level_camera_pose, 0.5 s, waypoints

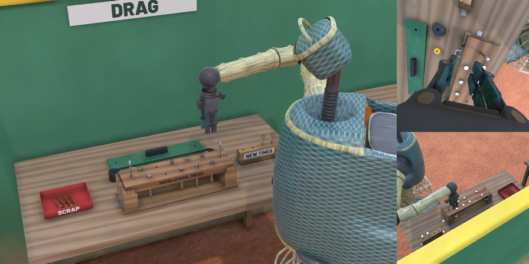R 40 1098 1908, 0 100 -1, 37 -1 -93, 36. Camera 2116, 0 51 86, 100 0 0
R510774727500600499537499407036

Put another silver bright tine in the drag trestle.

R554775752501600500537500407036
